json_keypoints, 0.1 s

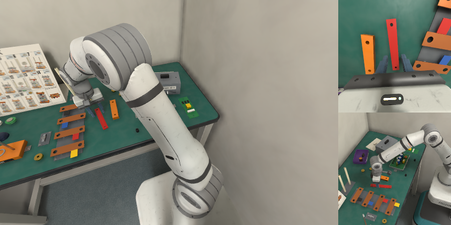R 531 314 32, 1 0 -100, -26 97 0, 38. Camera -4 124 555, 60 -22 -77, -34 -94 0
{"arm": {"points": [530.5, 313.7, 151.6, 538.5, 285.8, 31.6, 523.7, 341.6, 31.6]}}

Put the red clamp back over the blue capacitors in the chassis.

{"arm": {"points": [529.8, 312.9, 144.3, 537.9, 285.1, 24.3, 523.0, 340.9, 24.3]}}
